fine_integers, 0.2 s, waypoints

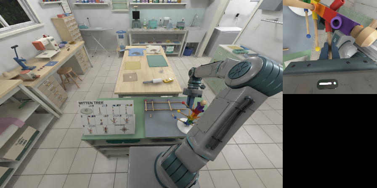R 381 -177 1087, -63 14 -76, -74 -39 54, 9. Base. Camera 4 149 1605, 69 -1 -72, -1 -100 0
38121,-17716,108749,22424,-15563,-9230,879,0,0,0

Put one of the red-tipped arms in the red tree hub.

38132,-17731,108748,22430,-15559,-9215,2379,0,-1,2
